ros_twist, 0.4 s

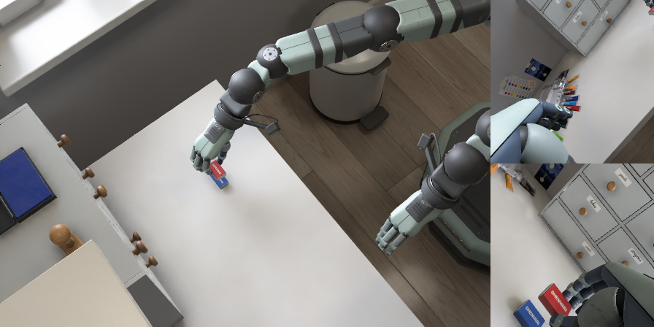R 760 -351 65, 20 5 -98, 97 11 20, 17, tips 13 22 105, 18 53 106, 3 52 105, -11 51 103. L 573 8 184, 0 0 -100, -100 0 0, 81, tips 13 10 103, 18 -89 104, 3 -89 105, -11 -90 102. Camera 953 204 1436, -17 -35 -92, -80 59 -8

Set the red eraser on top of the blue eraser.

right_twist: {linear: {x: 0.002, y: 0.003, z: -0.083}, angular: {x: 0.00, y: -0.01, z: -0.02}}
right_gripper: {position: 0.002}
right_thumb: {thumb_x: 0.000, thumb_y: 0.000, thumb_z: 0.000}
right_index: {index_x: 0.000, index_y: 0.000, index_z: 0.000}
right_middle: {middle_x: 0.000, middle_y: 0.000, middle_z: 0.000}
right_ring: {ring_x: 0.000, ring_y: 0.000, ring_z: 0.000}
left_twist: {linear: {x: 0.000, y: 0.000, z: 0.000}, angular: {x: 0.00, y: 0.00, z: 0.00}}
left_gripper: {position: 0.081}
left_thumb: {thumb_x: 0.000, thumb_y: 0.000, thumb_z: 0.000}
left_index: {index_x: 0.000, index_y: 0.000, index_z: 0.000}
left_middle: {middle_x: 0.000, middle_y: 0.000, middle_z: 0.000}
left_ring: {ring_x: 0.000, ring_y: 0.000, ring_z: 0.000}
